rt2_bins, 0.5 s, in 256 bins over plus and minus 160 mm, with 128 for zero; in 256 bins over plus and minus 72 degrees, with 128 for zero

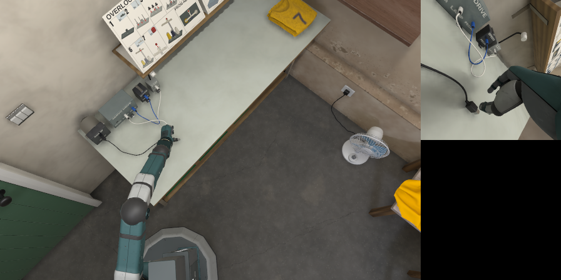R -109 -708 57, -29 -17 -94, 10 -98 15, 17, tips 15 25 125, 15 69 126, 7 44 75. Base. Camera -287 -170 1583, -1 -31 -95, -100 8 -2

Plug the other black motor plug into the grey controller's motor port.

0 127 136 117 128 128 128 212 128 128 128 128 128 128 128 128 128 128 128 128
